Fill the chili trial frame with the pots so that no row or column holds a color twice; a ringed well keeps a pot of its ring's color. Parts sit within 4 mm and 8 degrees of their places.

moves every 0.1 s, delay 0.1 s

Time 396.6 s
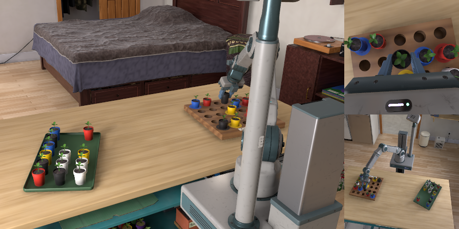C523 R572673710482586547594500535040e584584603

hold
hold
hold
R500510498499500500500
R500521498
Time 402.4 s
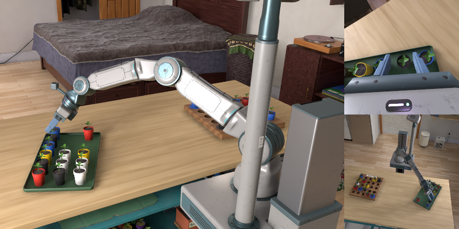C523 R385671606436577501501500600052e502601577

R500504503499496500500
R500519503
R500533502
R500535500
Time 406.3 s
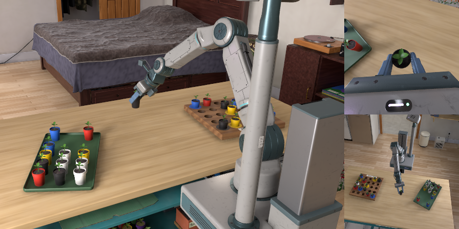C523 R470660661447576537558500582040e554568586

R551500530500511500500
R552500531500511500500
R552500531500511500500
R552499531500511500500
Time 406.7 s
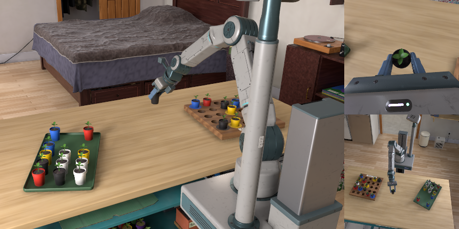C523 R491659674454577544569500572040e562568587

R552500530500512500500
R552500530500511500500
R551500530500511500500
R552499531500511500500
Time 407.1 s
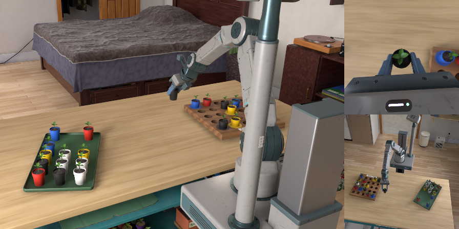C523 R512660687461577551580500560040e569569590

R551499530500511500500
R552500530500511500500
R552500530500511500500
R552499531501511499500
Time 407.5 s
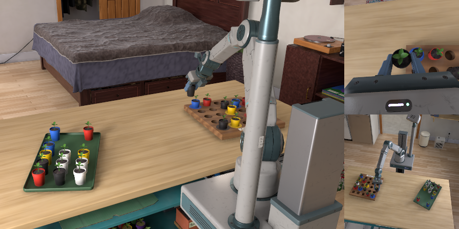C523 R533659700469577556588501547040e574573594

R551499530501511499500
R552499530500511500500
R552500530500511500500
R552500530500511500500
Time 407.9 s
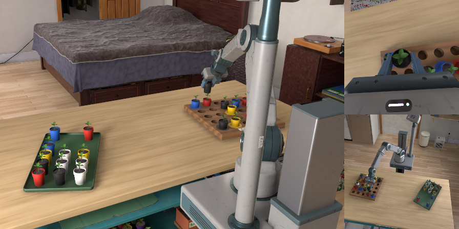C523 R554659713479577560594500533040e578579599

R552499530501511500500
R553499530501512500500
R552501530500512500500
R550505529500511500500
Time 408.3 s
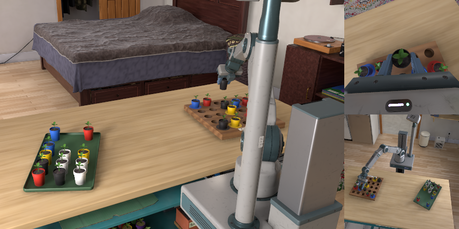C523 R575659726489577563599500517040e581589607

R548515527500510500500
R542526523501509500500
R527533515501506499500
R512533507
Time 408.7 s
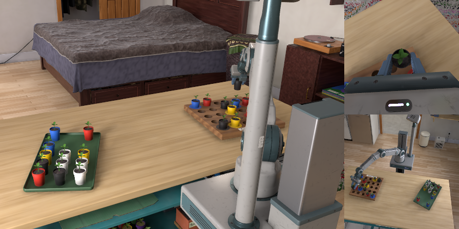C523 R593667737497577564600501504040e585605615

R503520502
R500508500
hold
hold
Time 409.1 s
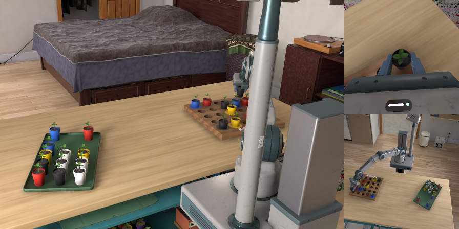C523 R595674738498577564600500503040e585608616

hold
hold
R498508499
R497518498
R497524498
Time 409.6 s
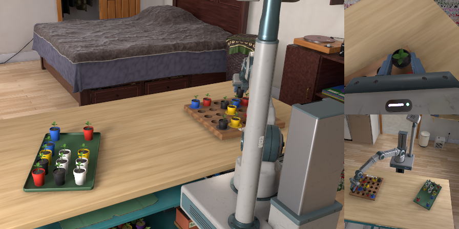C523 R594677738498577564600500503040e585609616

R499522499500500501512
R500514500
hold
hold
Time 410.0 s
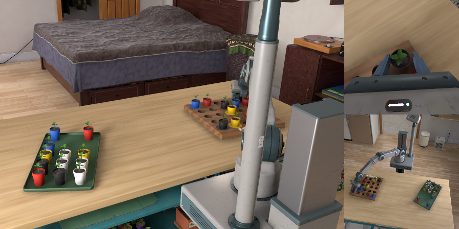C523 R594684738498577564600500503052e586611617

hold
hold
R500482500
R499464499
R495449496500499499500
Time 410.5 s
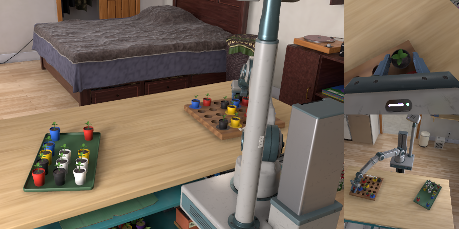C523 R594679738498576564600501503052e585608616

R489451491499498499500
R476460483499495500500
R463473473499493500500
R455486467500491500500
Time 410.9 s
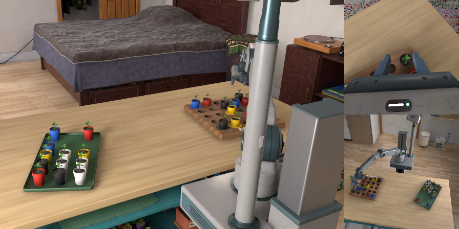C523 R587661733495577564600500508052e582592609

R452495465500491500500
R453500465499491500500
R452501465499491500500
R451501465499490500500
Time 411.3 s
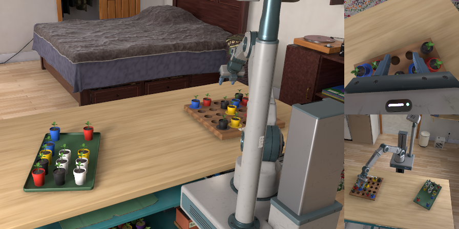C523 R569659718488577563598500520052e578578599

R453501465499490500500
R453501465499491500500
R452501465499491500500
R452501464499491500500
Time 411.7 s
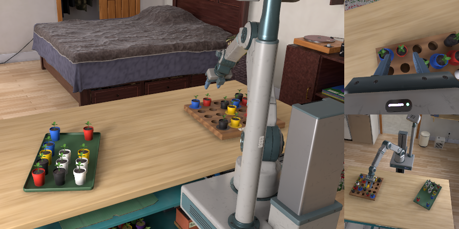C523 R552659705480577560595500531052e575572593

R453501465499491500500
R453501465499491500500
R453501465499490500500
R453501465499490500500
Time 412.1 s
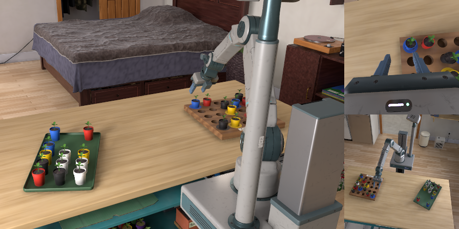C523 R532660690473578556590500543052e570566586

R453501465499491500500
R453501464499491500500
R453501464499491500500
R453501465499491499500
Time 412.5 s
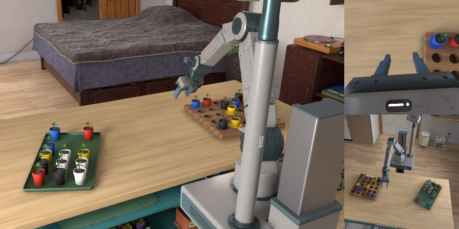C523 R511660673465579551583500556052e563561579

R453501465500491499500
R453501464500490500500
R454501465499490500500
R454501465499491500500
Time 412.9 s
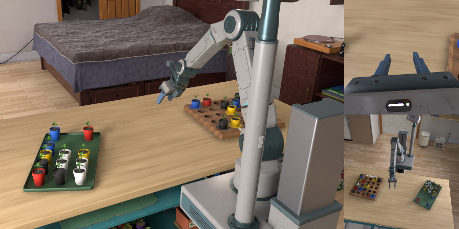C523 R492661657459579546574500567052e556560574

R452501465499491500500
R453501464500491500500
R454501465500491499500
R453501464499491499500
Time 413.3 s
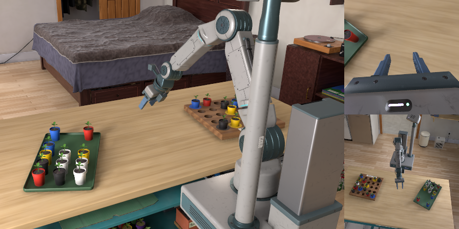C523 R473661642454580539565500576052e547559569

R453501464499491500500
R454502465500491500500
R454501465500490500500
R453501464500490500500
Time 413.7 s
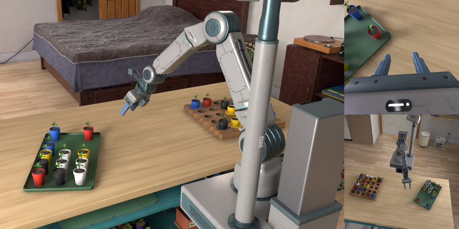C523 R454662627450580533555500584052e538561565

R454501465499491500500
R454501465499491499500
R453501465500491499500
R454501465500491500500e473510488
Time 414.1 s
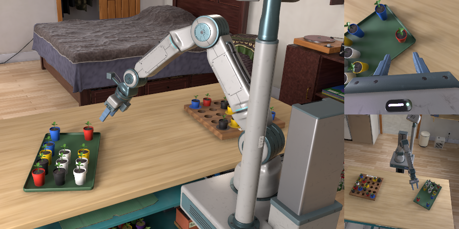C523 R435662612447581525543500590052e527564561

R454501464500491500500
R454500464500491500500
R454501465500491500500
R454501465500491500500
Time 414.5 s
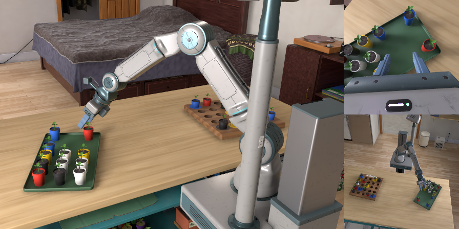C523 R416663597445581518531500595052e517570556

R454502465500491500500
R454505465499491500500
R456509467499491500500
R466516475500493500500
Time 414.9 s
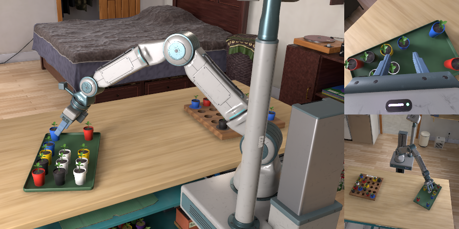C523 R397664582443582510519500598052e505579553

R478521483500495500500
R490515492
R497506498
hold
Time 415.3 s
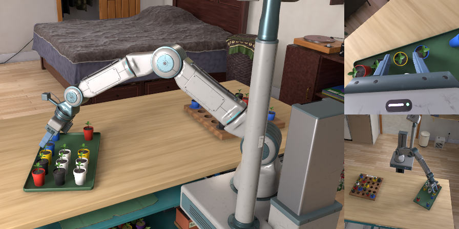C523 R389671575444582507513500599052e500585553

hold
R499501498500493500500
R499504495500486500500
R499519498500488501500
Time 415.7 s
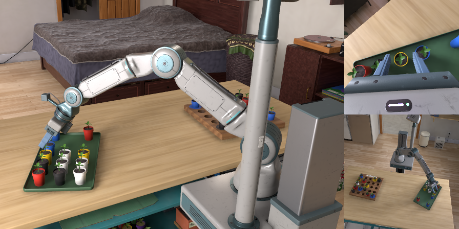C523 R389671574443582504507500600052e501586557

R500534499
R500536498
R500527499
R501513501
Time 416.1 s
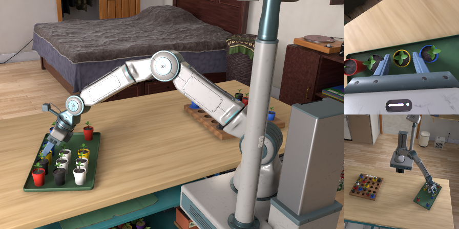C523 R389683574442582499499500600052e498593561

hold
R500500500
R500500500500500500460
R500500500500500500460
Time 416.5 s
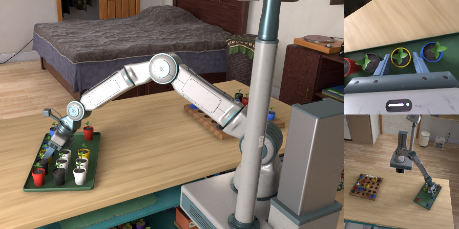C523 R389686574442582499499500600052e498593561

R500499500500500500460
hold
R500500500
hold
hold
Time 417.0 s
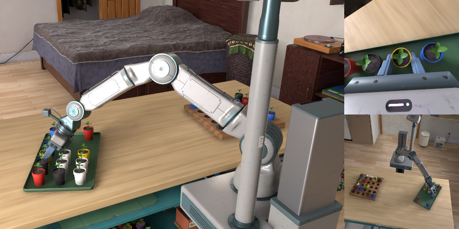C523 R389686574442582499499500600040e498593561

hold
R501481500
R501462500
R501446500
R503444502500501499500
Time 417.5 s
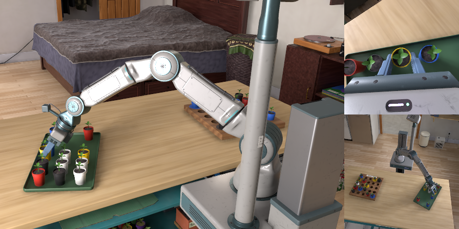C523 R389676574442582499499500600040e501587559

R514449511500503499500
R527459521500505500500
R539474531500507500500
R544487535500508500500
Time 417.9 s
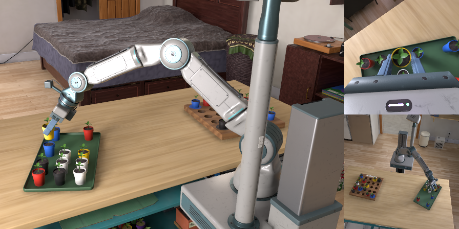C523 R396656580442582502504500600040e512575559

R547497537500509500500
R548500537500509500500
R548501538500509499500
R547502537500510499500
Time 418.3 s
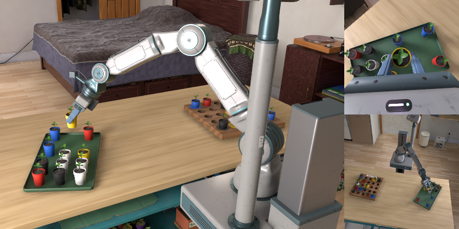C523 R413655594443581509515500599040e521569562

R548502538500510500500
R548501538500509500500
R548501538500509500500
R547501537500509500500
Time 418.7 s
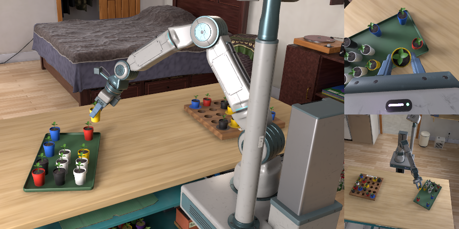C523 R435655612445582517530500595040e535562566

R547501537500509500500
R548501538500509499500
R548501537500509499500
R548501537500510500500
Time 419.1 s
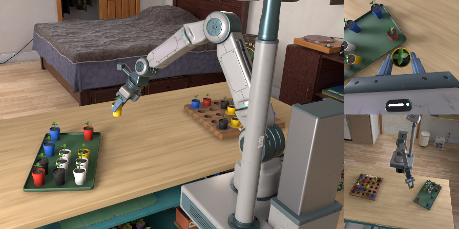C523 R451656626447582523541500591040e543560569

R548501537500510500500
R548501538500509500500
R547501537500509500500
R547501537500509500500
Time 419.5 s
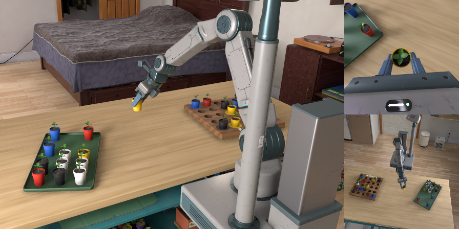C523 R473656644451582531554500584040e554560574

R548501538500509500500
R548502538500510500500
R548502538500510500500
R548501537500510500500
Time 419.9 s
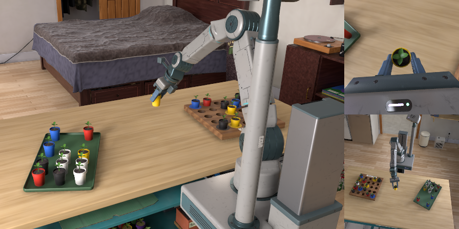C523 R493657660456582537565501576040e562561579

R548501537500509500500
R548501537501509500500
R548501537500509499500e510509512
R548500538500510499500e509510512
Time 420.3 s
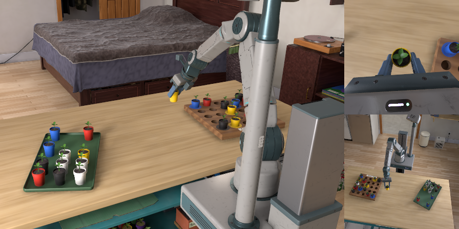C523 R510658674460582542573501568040e567563582

R548501538500510500500e510511514
R549501538501509500500
R548501537501509500500
R548501537500509500500
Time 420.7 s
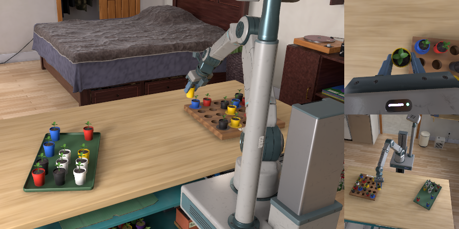C523 R532658692468582547582500557040e572569590

R548502537500510500500
R549501538500510500500
R548501537501509500500
R549501537501509500500
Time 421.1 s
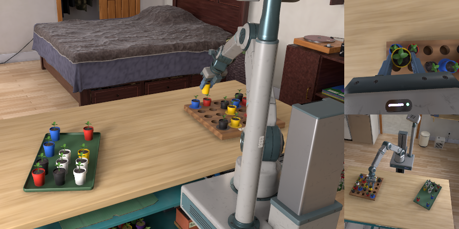C523 R551659708474582551589500545040e576577598

R548503537500510500500
R548506536500510500500
R544516534500509500500
R539527529501507500500
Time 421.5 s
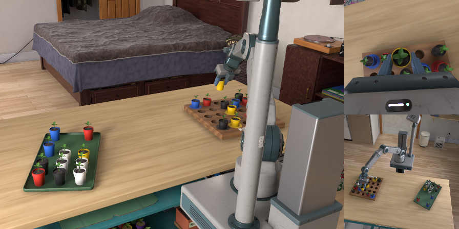C523 R570661723481582554595500533040e581591608

R524534519501505500500
R511533509
R503521503
hold
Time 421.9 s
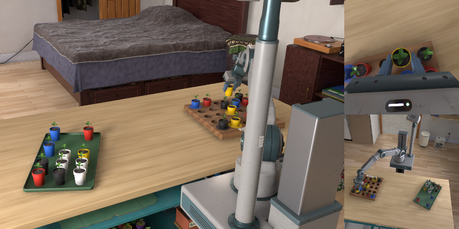C523 R579674731484582555596500527040e583602614

hold
R499499499
R499501499
R499509499
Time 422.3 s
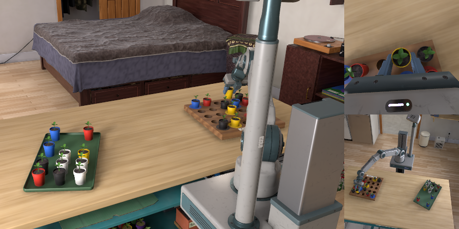C523 R579675731484582555596500527040e583602614

R499517499
R499523499
R500522499500500500512
R500514499
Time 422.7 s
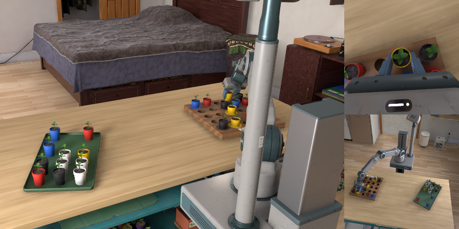C523 R579682730484582555596500527040e584605615

R500505500
hold
hold
hold
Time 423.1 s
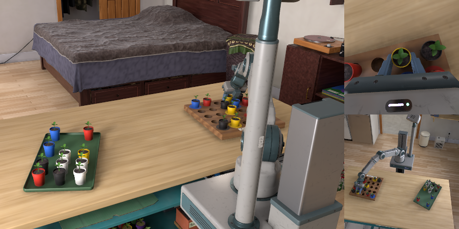C523 R579684730484582555596500527052e584606615

hold
hold
hold
R500481500
R500462500
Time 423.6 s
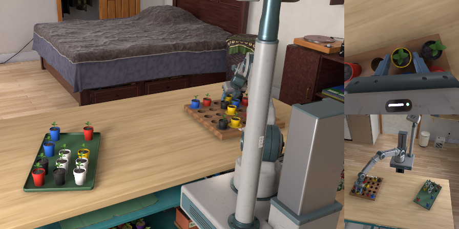C523 R579682730484582555596500527052e584605615

R498447497500500500500
R493448492499499500500
R481457482498498499500
R468470470496498499500
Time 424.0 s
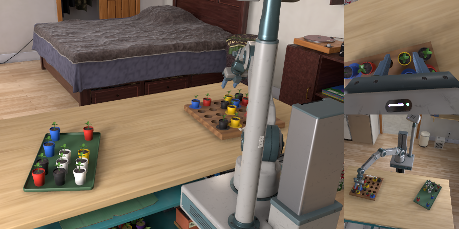C523 R576662727484582554596500528052e581593609

R459485462496497499500
R457495460496496499500
R457501458495496499500
R457502458495497498500
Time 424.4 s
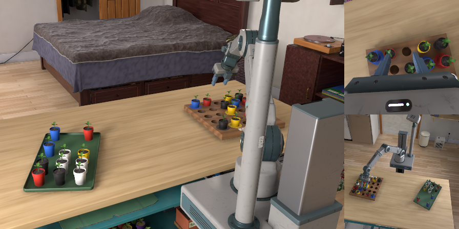C523 R559658710483586549594500533052e573578599

R456503458495497498500
R456503458495496498500
R457503459495496499500
R457503459496496499500
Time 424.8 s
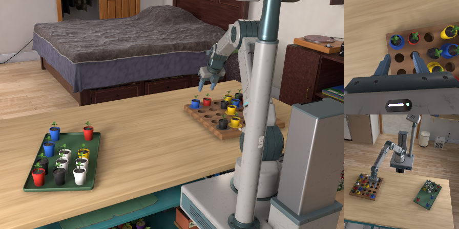C523 R541659693483589543593500537052e565569589

R457504458496496498500
R457503458495496498500
R457503458495497498500
R457503459495497498500
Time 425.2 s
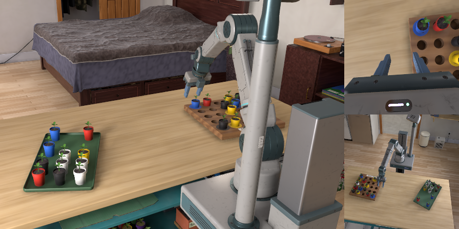C523 R524660675483592537591500542052e557563580

R457503459496497498500
R457503459496496498500
R457502459496496498500
R457503459495496498500
